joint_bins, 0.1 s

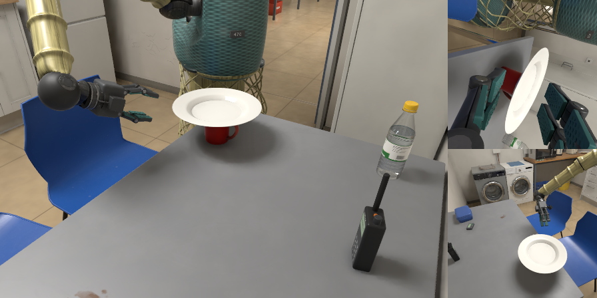R joints 133 46 8 90 6 -88 -45, 638 -386 162, -44 79 -43, -21 37 90, 54. Torso joints 522. Camera 1512 -395 568, -81 22 -54, 25 97 2

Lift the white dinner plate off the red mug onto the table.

125 129 130 128 132 129 129 120 128
